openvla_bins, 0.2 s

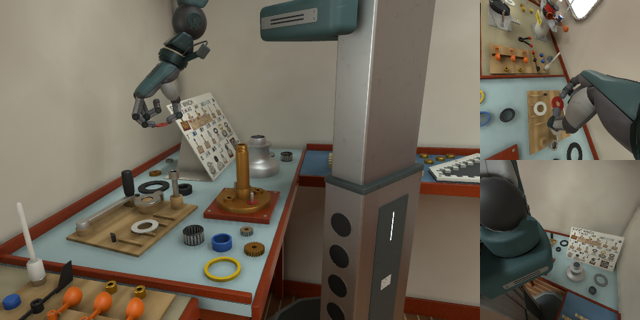R -176 -74 727, 15 93 34, -90 27 -35, 14, tips 17 26 107, 18 66 108, 6 45 64. Base. Camera 408, -4 -95 -30

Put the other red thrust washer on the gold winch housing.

140 141 169 134 145 121 0 128 128 128 128 128 128 128 128 128 128 128 128
